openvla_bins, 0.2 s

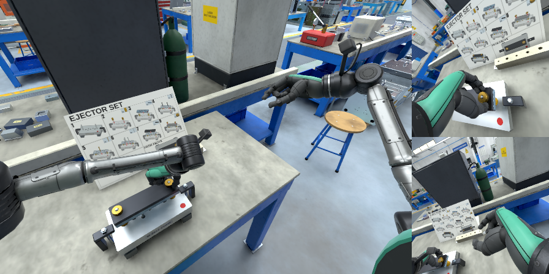R 185 -108 550, -83 51 23, -18 -64 75, 16, tips 15 25 124, 15 68 125, 6 44 74, -10 40 66, -22 39 60. L -117 141 593, 0 76 65, 87 32 -38, 29, tips 15 -25 124, 24 -68 126, 7 -69 125, -10 -40 66, -21 -39 59. Base. Head -15 39. Camera 637, 1 -76 -65

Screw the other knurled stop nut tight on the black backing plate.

128 128 128 128 128 128 41 128 128 128 128 128 128 128 128 128 128 128 128 128 128 128 127 127 128 128 129 129 64 128 130 128 128 132 128 128 131 128 128 128 128 128 128 128 128 128 128 128 128
